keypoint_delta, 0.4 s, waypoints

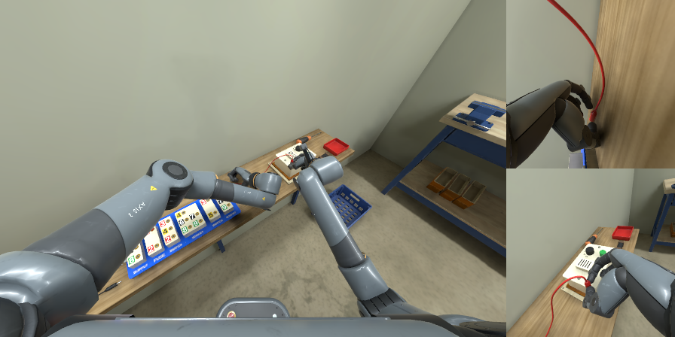R 162 509 486, -59 70 40, 67 15 72, 0, tips 18 34 109, 25 55 109, 6 45 63, -14 44 56. L -96 617 461, -73 68 -9, 30 20 -93, 15, tips 18 -25 108, 26 -68 109, 6 -44 75, -13 -40 67. Base. Head 0 48. Camera 625, 0 74 67, 100 0 0

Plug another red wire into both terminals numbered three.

R500500500t503514494i499486490m500500501r500500500 L500504500499500506503502495t499495500i499506499m500500500r500500500 B500500500
